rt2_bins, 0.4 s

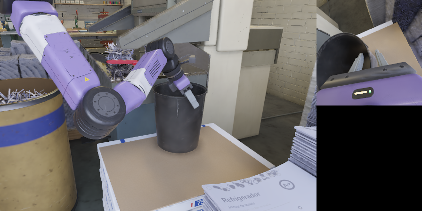R 825 -150 843, 58 -8 -81, -36 -92 -17, 42. Camera 162 -736 1158, 60 72 -36, 77 -64 0

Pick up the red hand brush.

0 128 128 154 128 128 128 157
